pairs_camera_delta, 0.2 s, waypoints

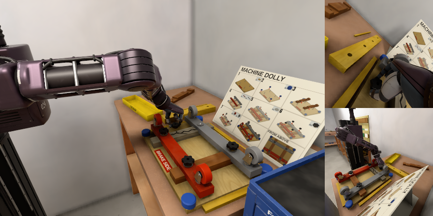R 55 69 816, 7 91 41, 93 -21 31, 19, tips 13 18 105, 13 61 105, 5 38 53, -9 36 47, -19 35 43. Base. Camera 435, -7 -91 -41

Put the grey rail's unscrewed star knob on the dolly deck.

position x=+0 y=+0 z=+0 rotation rx=+0.0 ry=-0.1 rz=+0.0 grip=-14 thumb thumb_x=+0 thumb_y=+1 thumb_z=+0 index index_x=+0 index_y=+0 index_z=+1 middle middle_x=+0 middle_y=+0 middle_z=+0 ring ring_x=+0 ring_y=+0 ring_z=+0 little little_x=+0 little_y=+0 little_z=+0 | base forward=+0 left=+0 turn_left=+0.0
